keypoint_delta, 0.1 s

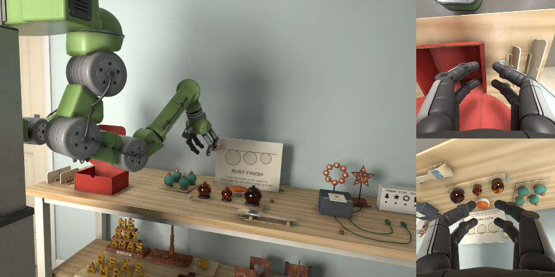R -2 230 1174, 26 87 43, -86 0 51, 31, tips 18 -24 146, 18 24 147, -18 24 147, -18 -23 147. L -563 346 1387, 0 100 -1, -93 0 36, 22, tips 18 19 147, 18 -19 147, -18 -19 147, -18 19 147. Base. Camera 477, 1 16 99, 100 -5 0

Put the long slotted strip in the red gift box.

R500500500504501498496500503t500500500i500500500m500500500r500500500 L500500500505500499496500502i500501499m500501499r500500499 B507544516
